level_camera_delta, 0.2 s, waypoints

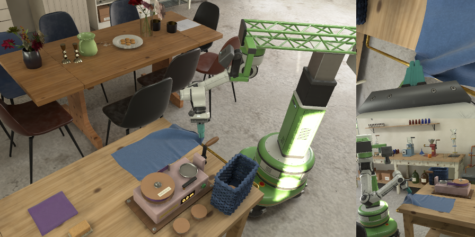R 184 1079 1203, 13 85 -51, -90 31 30, 2. Camera 1966, 3 63 78, 100 -5 0

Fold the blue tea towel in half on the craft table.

R507504499500500500528
